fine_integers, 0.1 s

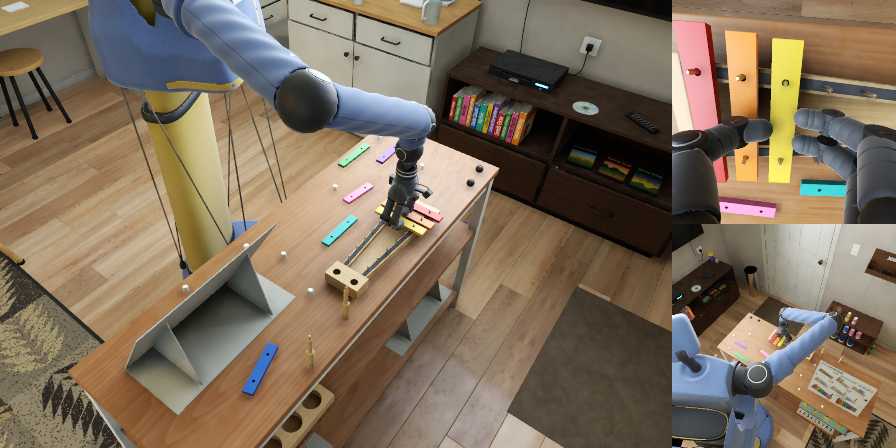R 692 -313 47, 0 -1 -100, -45 -89 1, 20, tips 0 -23 159, 15 19 160, -15 19 160. Base. Camera 701 -1465 1131, -13 71 -70, 98 18 1
69177,-31284,4693,30444,-7314,33,2030,0,-2336,15860,1517,1943,16018,-1517,1944,16018,0,0,0

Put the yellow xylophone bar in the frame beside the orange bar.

69158,-31307,4133,30449,-7322,63,544,0,-1745,15556,1517,1447,15810,-1517,1448,15812,1,-2,-1
